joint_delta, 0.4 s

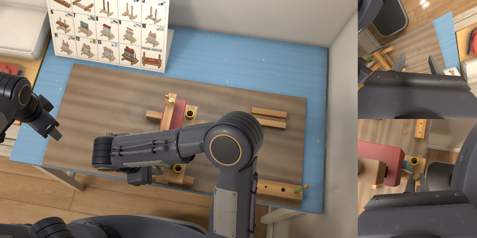R joints -26 56 39 106 -56 87 -7, 313 14 180, 12 -45 -88, -97 -24 0, 11. L joints -35 -3 -38 112 -23 71 -25, 341 301 309, -1 0 -100, 50 87 0, 60. Torso joints 549. Base. Camera 110 -91 1166, 34 7 -94, 18 -98 -1

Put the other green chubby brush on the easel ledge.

R500499500500500500499511 B500500500
